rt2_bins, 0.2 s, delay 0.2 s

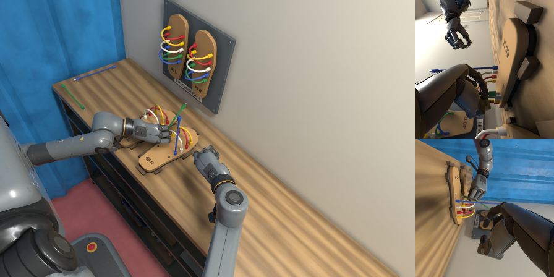R 562 -138 137, 76 41 -50, -30 91 30, 8, tips 17 29 108, 25 64 109, 6 44 75, -13 40 67. L 539 76 60, 86 8 -50, -26 92 -30, 0, tips 18 -37 108, 24 -51 109, 6 -45 63, -14 -44 56. Base. Camera 166 -424 779, 51 42 -75, 75 -65 15

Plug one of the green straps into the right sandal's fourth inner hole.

0 128 128 128 128 128 128 232 128 128 128 128 128 128 128 128 128 128 128 128 128 128 126 128 128 128 255 128 128 128 128 128 128 128 128 128 128 128 128 128 128 128
